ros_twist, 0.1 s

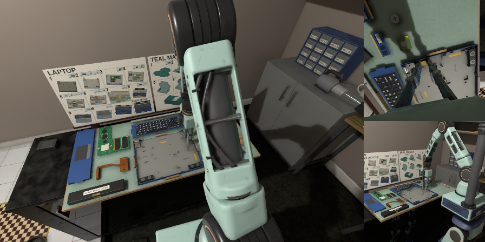R 478 -28 47, 0 0 -100, -100 -5 0, 23. Base. Camera -1 117 686, 67 -16 -72, -23 -97 0

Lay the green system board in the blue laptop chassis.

twist: {linear: {x: 0.010, y: 0.080, z: 0.078}, angular: {x: 0.00, y: 0.00, z: 0.26}}
gripper: {position: 0.023}
cmd_vel: {linear: {x: 0.000, y: 0.000}, angular: {z: 0.00}}
